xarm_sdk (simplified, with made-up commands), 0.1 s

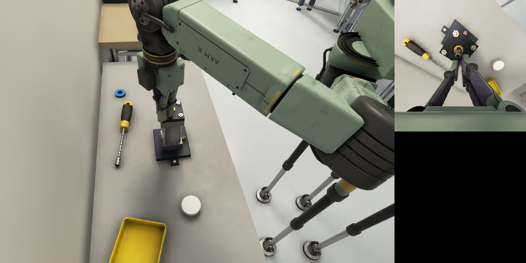R 666 131 170, 0 0 -100, -81 59 0, 7. Base. Camera 575 513 584, 1 -63 -78, -99 -11 8
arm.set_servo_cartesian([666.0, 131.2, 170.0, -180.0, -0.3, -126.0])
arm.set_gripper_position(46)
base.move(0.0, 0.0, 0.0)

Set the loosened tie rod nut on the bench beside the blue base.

arm.set_servo_cartesian([666.0, 131.2, 182.6, -180.0, -0.3, -126.2])
arm.set_gripper_position(32)
base.move(-0.1, 0.0, 0.0)
